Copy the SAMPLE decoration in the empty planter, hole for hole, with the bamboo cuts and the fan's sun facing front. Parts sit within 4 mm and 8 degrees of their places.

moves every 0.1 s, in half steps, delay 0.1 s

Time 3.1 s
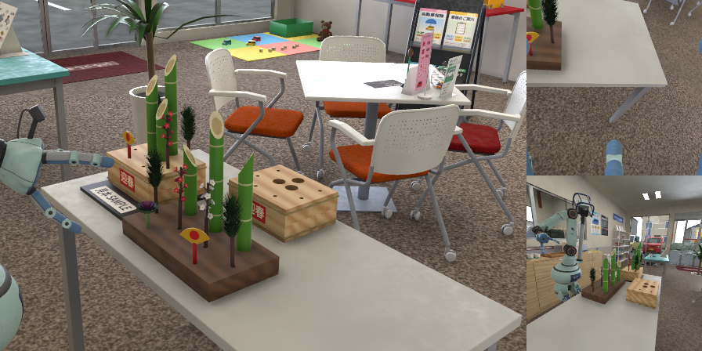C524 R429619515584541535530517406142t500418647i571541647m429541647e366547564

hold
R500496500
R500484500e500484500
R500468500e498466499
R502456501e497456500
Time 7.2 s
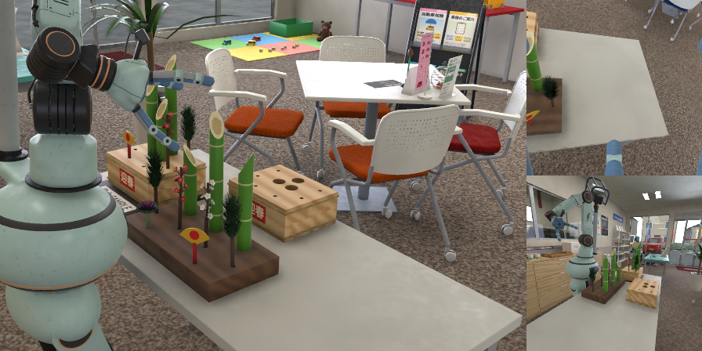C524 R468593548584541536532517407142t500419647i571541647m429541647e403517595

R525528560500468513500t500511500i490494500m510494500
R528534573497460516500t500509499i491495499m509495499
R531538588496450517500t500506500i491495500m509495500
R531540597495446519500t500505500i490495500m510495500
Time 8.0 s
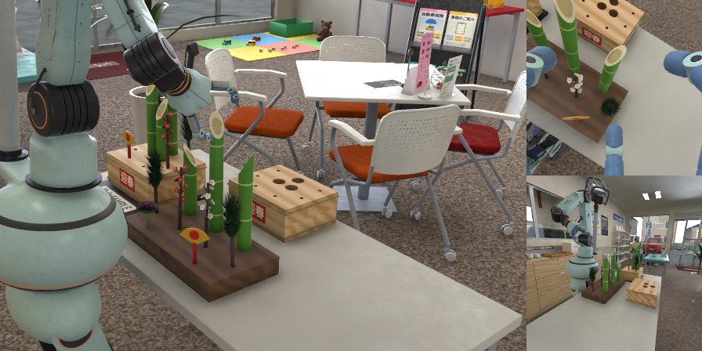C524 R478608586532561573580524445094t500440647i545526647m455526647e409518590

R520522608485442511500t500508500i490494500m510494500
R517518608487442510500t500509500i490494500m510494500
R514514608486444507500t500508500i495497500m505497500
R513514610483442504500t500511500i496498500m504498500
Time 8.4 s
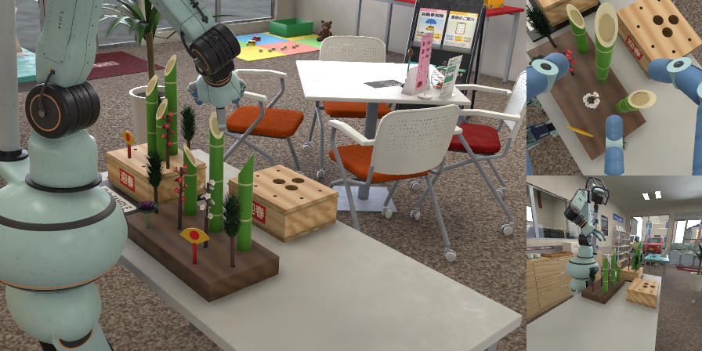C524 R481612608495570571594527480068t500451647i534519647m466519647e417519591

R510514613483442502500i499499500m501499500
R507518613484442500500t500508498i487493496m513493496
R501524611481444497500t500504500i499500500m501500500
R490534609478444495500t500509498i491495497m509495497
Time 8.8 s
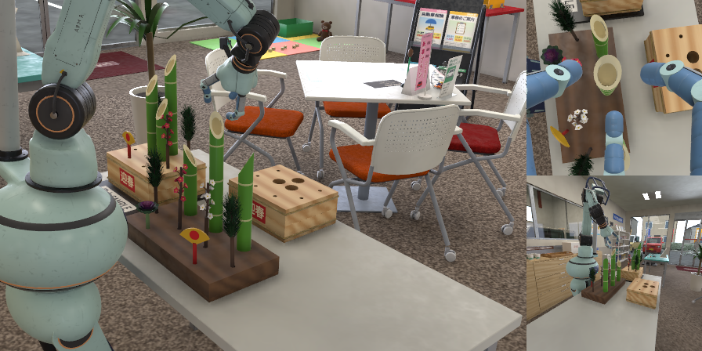C524 R482616631467578552594528518050t500462646i526515645m474515645e427522596

R474548600478448489500t500501501i505503502m495503502
R460562589477454486500i505502501m495502501
R448570569479464485500
R441576549481472482500t500499500
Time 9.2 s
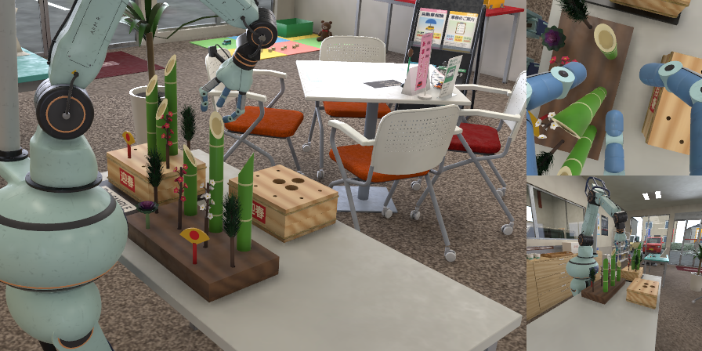C524 R475628651459588523584527547053t500464647i529517646m471517646e434526608

R442570529484480482500i501501500m499501500
R447560516488488483500
R457546508493494486500
R468536504495496491500
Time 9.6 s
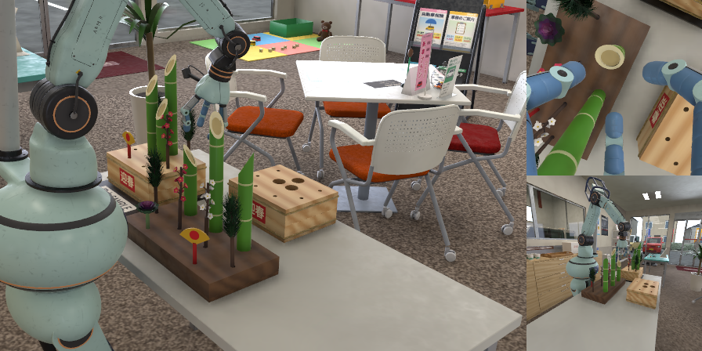C524 R463643656468595507580523555056t500464646i531518647m469518647e431526615

R483520502
R494506501501500498500
hold
hold
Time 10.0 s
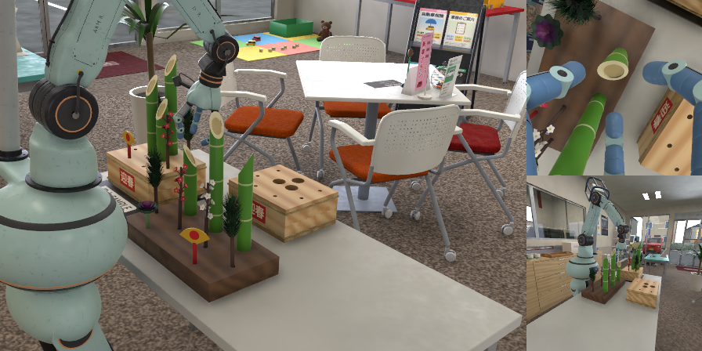C524 R460647657471596506580521556056t500464646i531518647m469518647e429526617

R496522499t500505500i496498500m504498500
R490548499
R488568498t500501500i499499500m501499500
R491578498t500506498i491495497m509495497
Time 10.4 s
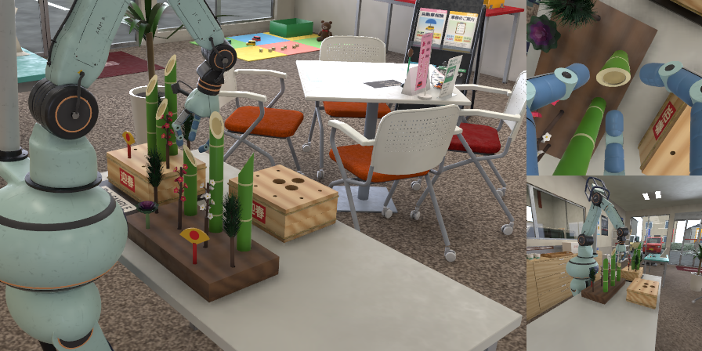C524 R459654657471596506580521556049t500468646i528516646m472516646e431527618

R496572499t500501500i499500500m501500500
R498560499498500499500t500506499i493496498m507496498
R500548500t500498501i503501501m497501501
R500536500t500498501
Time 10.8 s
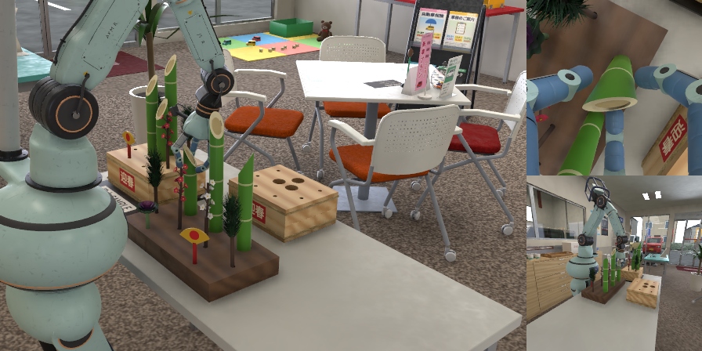C524 R458668656471596505580521556039t500472646i523514645m477514645e440534625

R500520500
hold
hold
hold
Rt500505500i497498501m503498501
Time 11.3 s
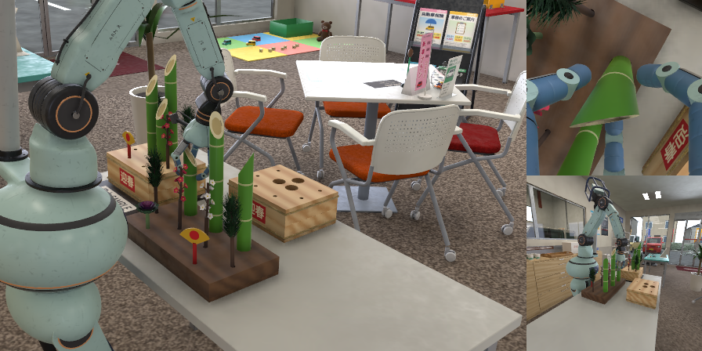C524 R458672656472596505580521556046t500469647i527515646m473515646e443537628

hold
Rt500505500i496498500m504498500
Rt500505500i495497500m505497500
Rt500505500i495497500m505497500
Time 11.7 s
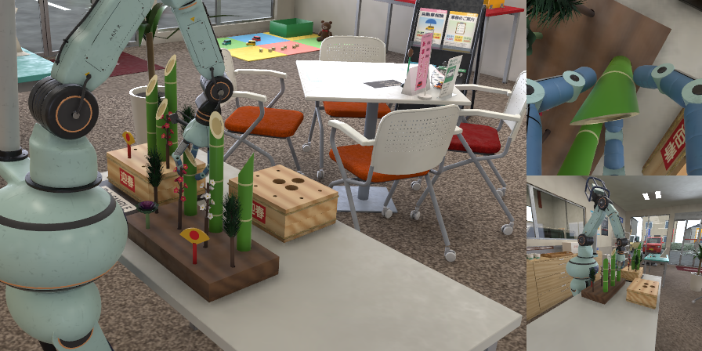C524 R458672656472596505580521556037t500475647i523513647m476513647e443536627

Rt500505500i495498500m505497500
Rt500508497i489494495m511494495
Rt500517492i478488488m522488488
Rt500523487i471483480m530483480
Rm529484481
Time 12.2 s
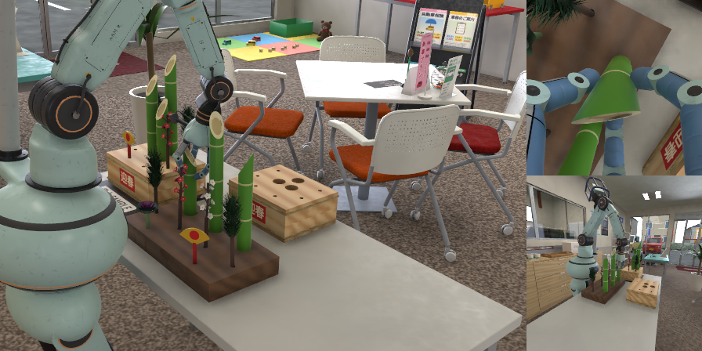C524 R458672656472596505580521556031t500478647i521512647m479512647e443536627

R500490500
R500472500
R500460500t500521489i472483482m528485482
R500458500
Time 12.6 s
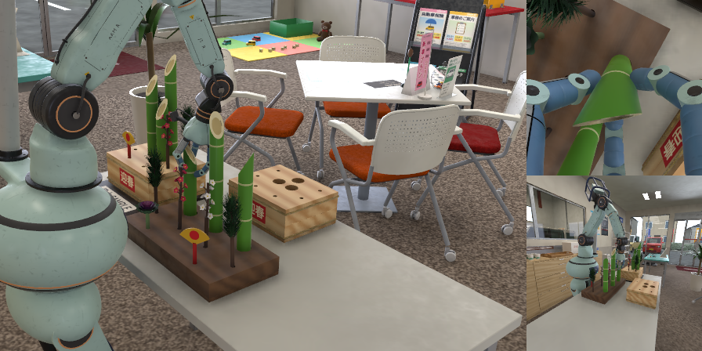C524 R458669656472596505580521556029t500479646i521512646m480510646e441535626

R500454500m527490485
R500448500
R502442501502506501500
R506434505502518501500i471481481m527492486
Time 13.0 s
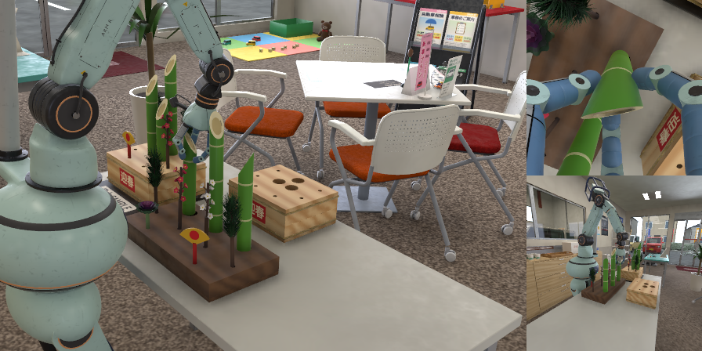C524 R458659656472596505580520556029t500479646i521513647m480508645e435530621

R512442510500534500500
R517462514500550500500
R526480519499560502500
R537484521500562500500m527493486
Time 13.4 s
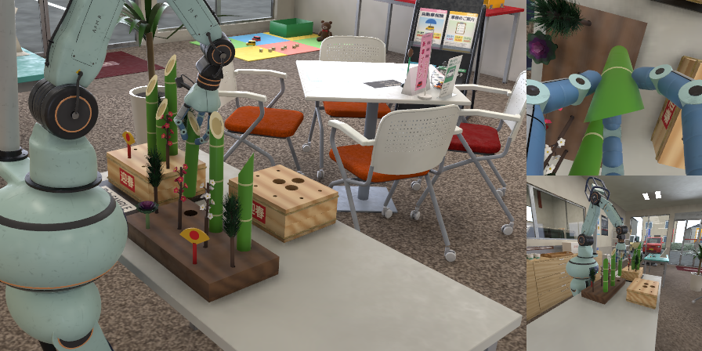C524 R460648658475596512591520535029t500479645i522513647m481508645e428525616

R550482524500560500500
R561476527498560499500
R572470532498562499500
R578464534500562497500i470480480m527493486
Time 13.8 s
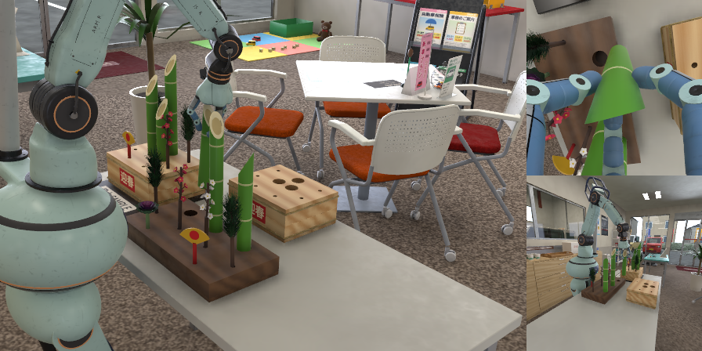C524 R471644664482596521597520490029t500480645i523513647m482509645e429525615

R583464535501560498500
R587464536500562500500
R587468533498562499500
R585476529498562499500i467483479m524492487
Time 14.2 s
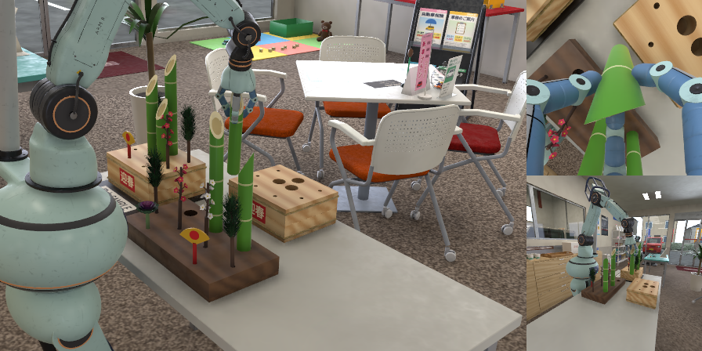C524 R489636672494596526583520447029t500480645i525511647m484511644e433527617

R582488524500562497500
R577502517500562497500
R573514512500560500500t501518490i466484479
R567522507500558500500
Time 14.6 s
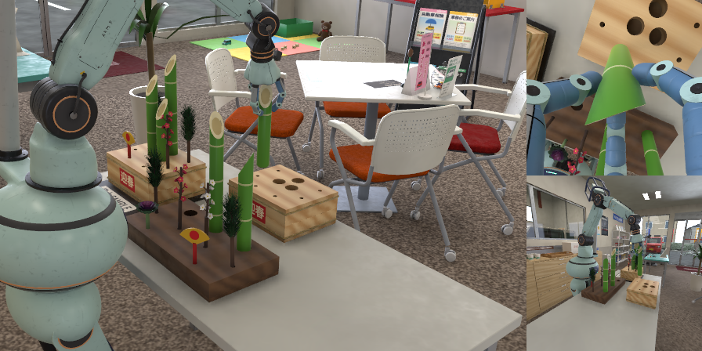C524 R507633677506597525550518416029t500480645i525511647m484512645e440532620

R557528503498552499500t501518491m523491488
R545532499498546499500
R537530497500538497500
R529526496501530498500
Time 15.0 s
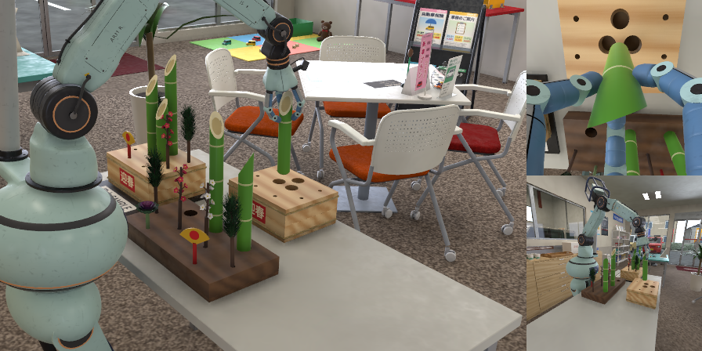C524 R521639678514597519513518402029t500481645i524512647m483512645e447538625

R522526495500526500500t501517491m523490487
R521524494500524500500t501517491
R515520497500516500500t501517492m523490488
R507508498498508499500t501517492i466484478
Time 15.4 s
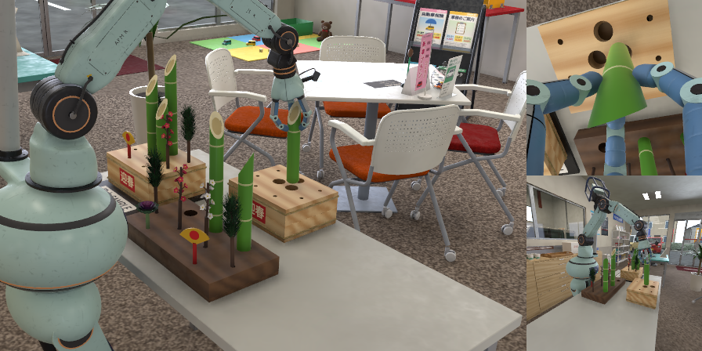C524 R526645677518597516492518402029t500481645i524512647m483511645e451542627

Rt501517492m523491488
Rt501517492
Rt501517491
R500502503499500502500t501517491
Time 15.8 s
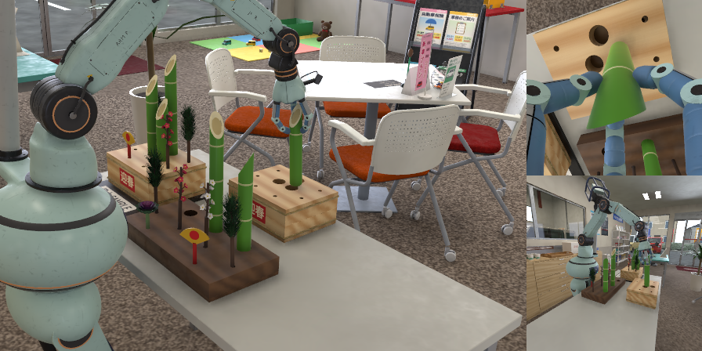C524 R527646677519597515489517402029t500481645i523513647m482511645e452543627

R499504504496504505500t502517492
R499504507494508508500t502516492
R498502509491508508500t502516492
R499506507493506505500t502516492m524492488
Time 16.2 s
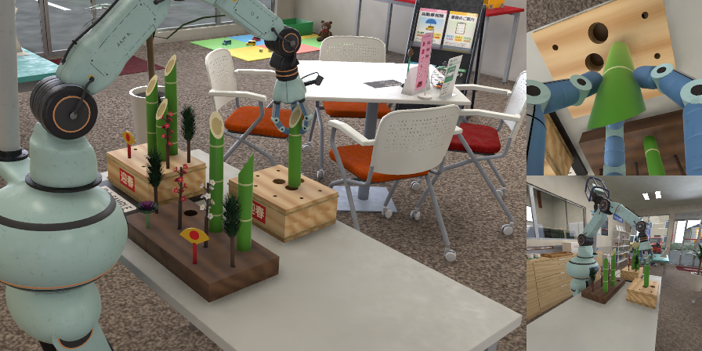C524 R527646677516598512486514402029t500481645i523513647m482511645e453544629

R500510503t502516492
R500512500t502516492i467483478
R498518499t502516492m524493488
R500524500t502516492
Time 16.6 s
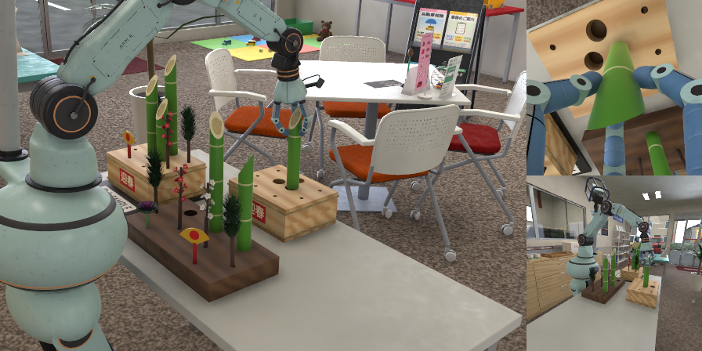C524 R527648678515599508483511402029t500481645i523513647m482511646e454547631

R500528500t502516492
R500532500t502516492
R500532500t502516492m523493488
R500532500t502516493i466483478
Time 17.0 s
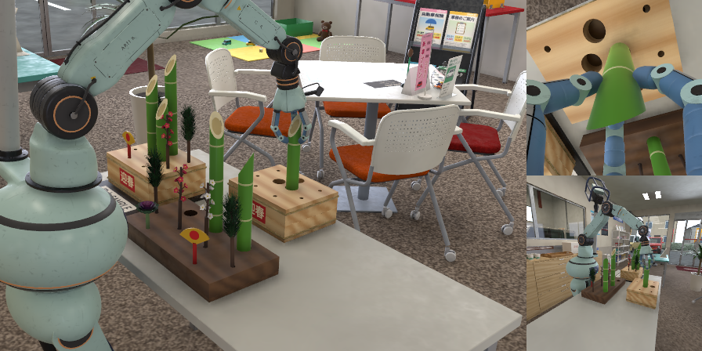C524 R527654678514599508483511402029t500481645i523513647m482511646e456549632

R500530500t502515493
R500524500t502515493
Rt502515492
Rt502515493m523494489
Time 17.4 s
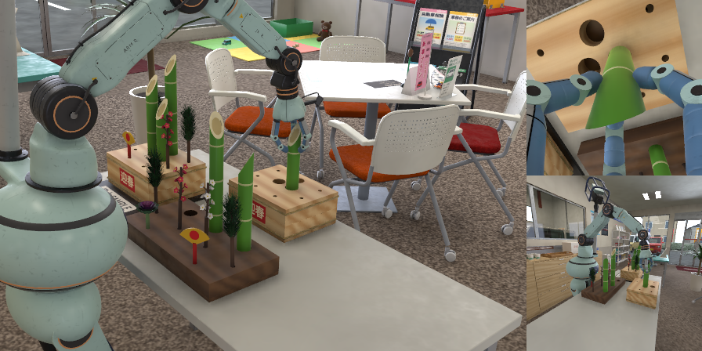C524 R527660678515599508483511402029t500480645i523513646m482511645e458551633

Rt502515492
Rt502515493m523495489
Rt501508497i481490491m512497496
Rt500500501i499500500m501500500
Rt500498500i501501500m498501500
Rt500496500i503502500m497502500
Rt500490499i506504499m492505500
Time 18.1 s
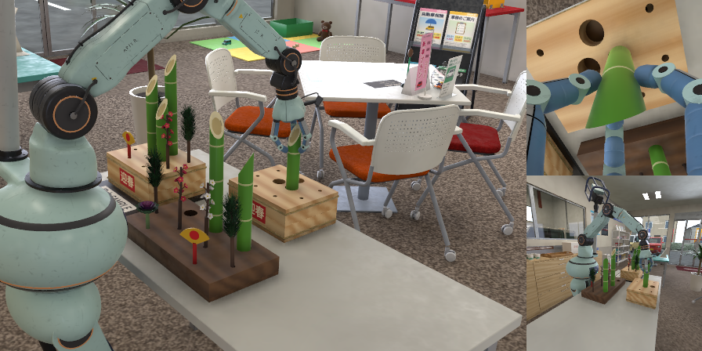C524 R527661678515599508483511402032t500479646i525514647m481511646e458552633

Rt500489500i506504499m491505500
Rt500493501i503502500m493504501
Rt500497501i499500500
hold
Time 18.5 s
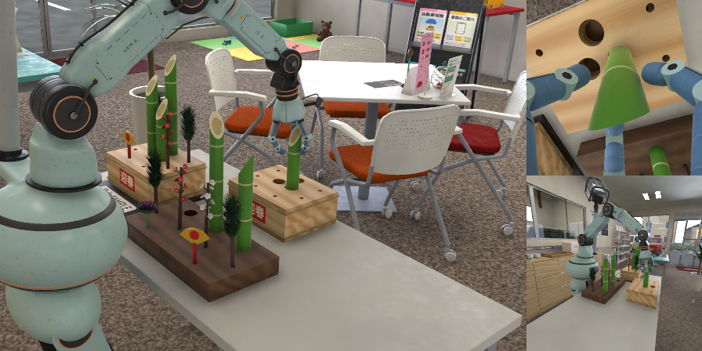C524 R527661678515599508483511402050t500468646i530518646m473516646e458552633

hold
R500482500t500493500i505502500m494503500
R499464502t500486500i512506500m488507500
R499448502
R500436500
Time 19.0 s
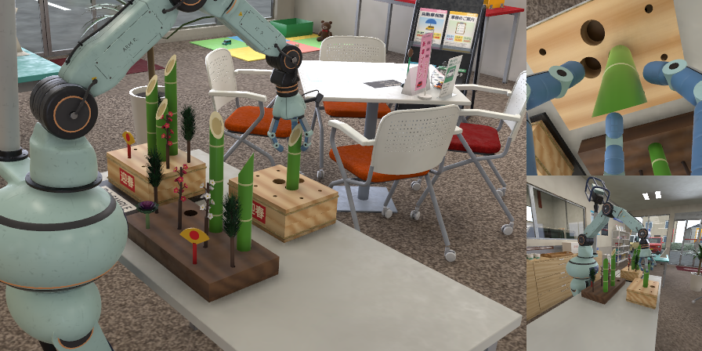C524 R527657678515599508483511402062t500460647i534519646m466520647e457550632

R501418498i503502500
R501406490500496500500
R501418459503482490500
R503442424508470481500
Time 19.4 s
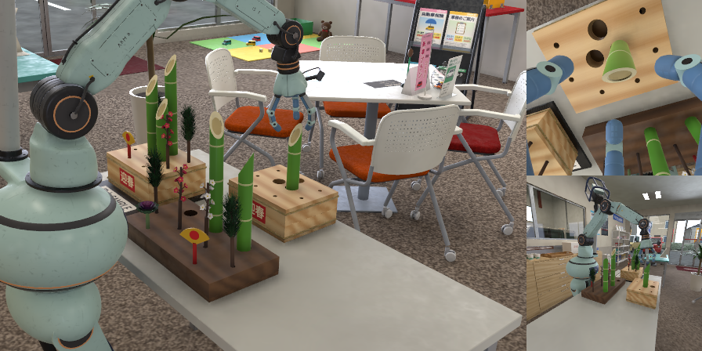C524 R527640677515598509484511402077t500454646i540523646m460523647e452543629

R502464408508464478500
R499480411505464478500
R494486420505468481500
R490484424504472483500
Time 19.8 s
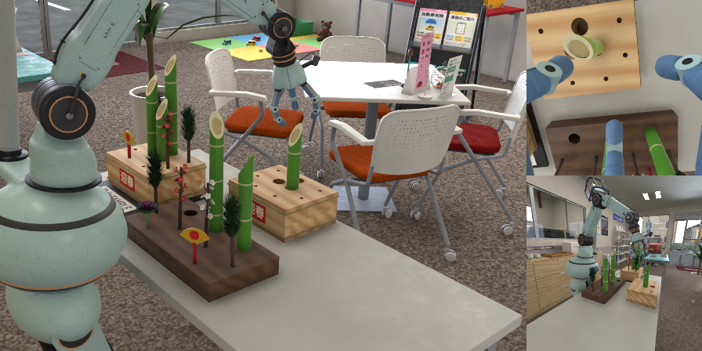C524 R527631660526594520511517402077t500453646i540523646m460524647e442532615

R484480429503474484500
R480478431503474487500
R475476433503474487500
R472474430502476488500
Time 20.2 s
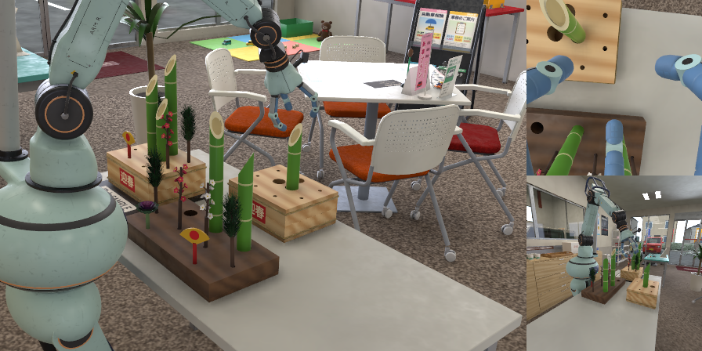C524 R524627645533590529533519407077t500453646i541523646m460524647e433525606

R465468426502474488500
R459466421500472487500
R453468416497470487500
R448476412496466489500
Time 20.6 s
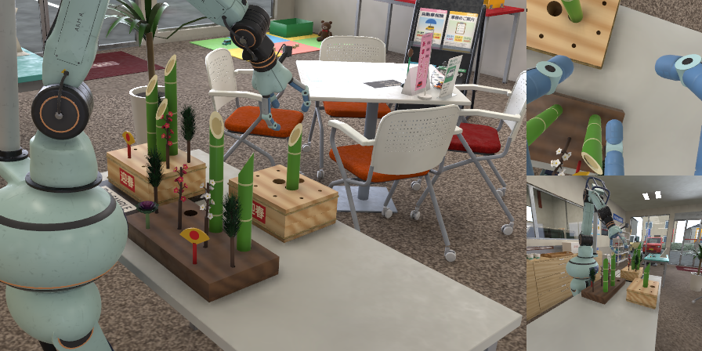C524 R517620629535586538552516416077t500453646i541523646m460524647e422520599

R445494407492460491500
R443516406486454491500
R447542414480450493500
R449562421474448497500
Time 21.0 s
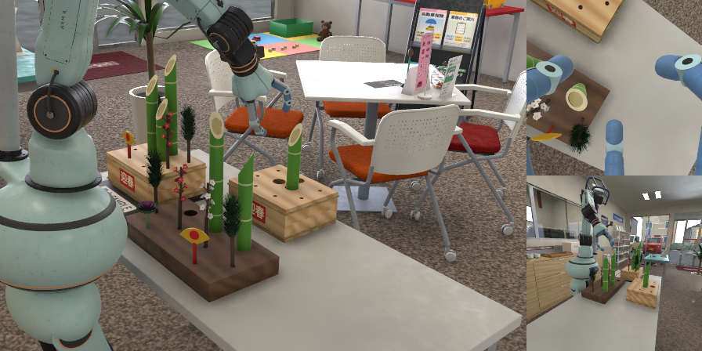C524 R505618610531584544575507434077t500453646i541523646m460524647e414518595

R454576433473452501500
R459584443473454501500
R467580452475458502500
R472568461477464502500
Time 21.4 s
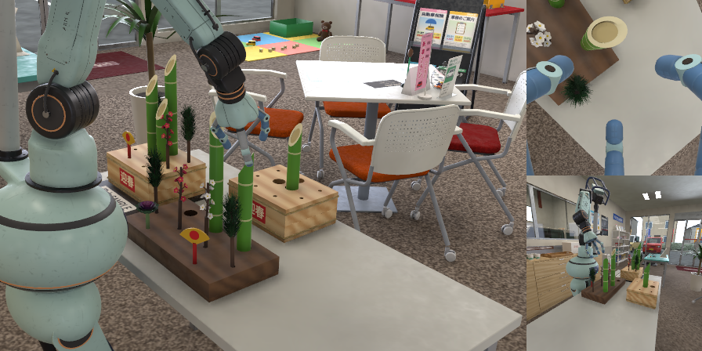C524 R495634595519591537593495464077t500453646i541523646m460524647e421520592

R479554469482472500500
R484540479487480500500
R491524489492490501500
hold
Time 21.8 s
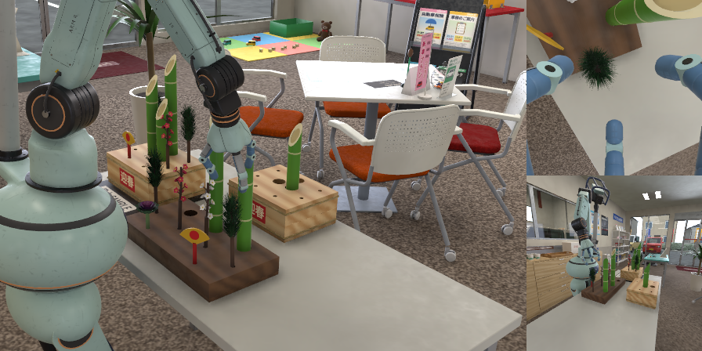C524 R490646588512595529599492486077t500453646i541523646m460524647e428522589

R500500500
R500498500500500500500
hold
hold
R499520502t500505500i496498500m504497500
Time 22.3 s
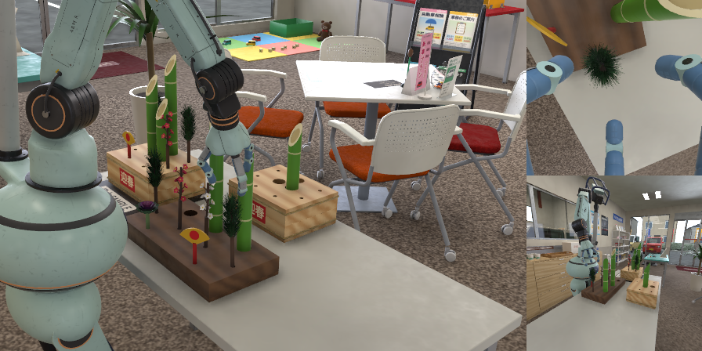C524 R489647587511596527599492488077t500453646i541523646m460524647e428522589

R498542506t500506499i492495499m508495499
R496558507t500504500i496498500m503498500
R496564505499500502500t500508499i490494498m510494498
R499560502t500500501i501501501m499501501
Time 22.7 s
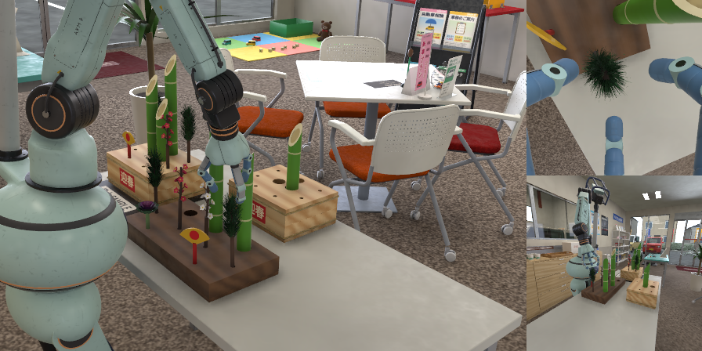C524 R489654588511596527599492488066t500458646i535520646m465520646e434525588

R500550500
R498540499
R498532499t500498500i502501500m498501500
R500518500
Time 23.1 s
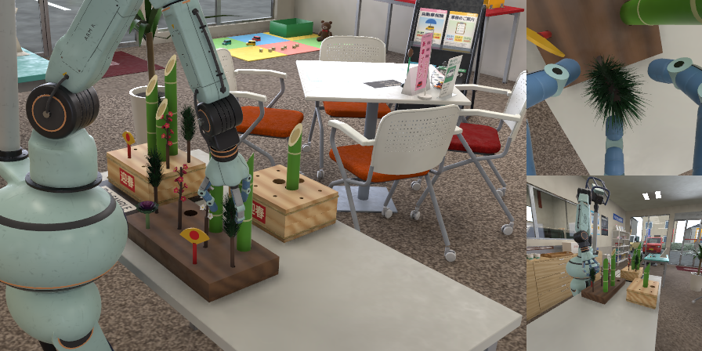C524 R489666588510596527599493488066t500459647i535521647m465521647e444530586

hold
hold
hold
Rt500505500i496497500m504497500
hold
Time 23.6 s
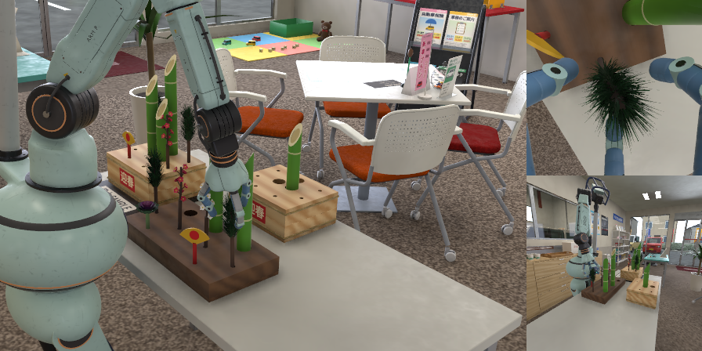C524 R489668588510596527599493488067t500458647i536521647m464521647e446531585

Rt500505500i496498500m505497500
Rt500505500i495498500m505498500
Rt500505500i495498500m505498500
Rt500505500i496497500m505497500
